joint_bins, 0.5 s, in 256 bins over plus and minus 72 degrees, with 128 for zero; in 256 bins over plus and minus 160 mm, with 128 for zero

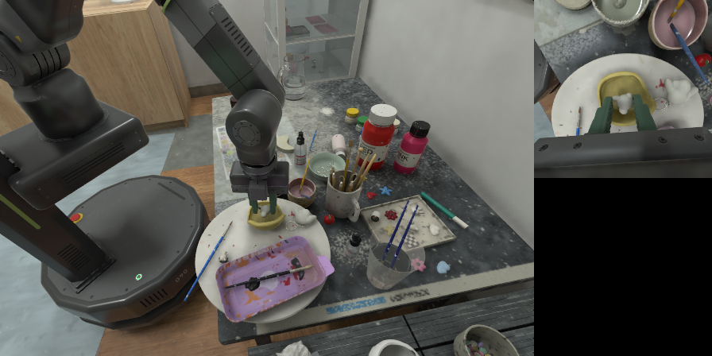R joints 71 62 82 0 36 78, 168 -519 98, 0 1 -100, 50 -86 -1, 29. Torso joints 254. Camera -100 -757 548, 55 45 -71, 58 -81 -7

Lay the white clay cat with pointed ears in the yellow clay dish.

128 131 127 128 126 128 101 128
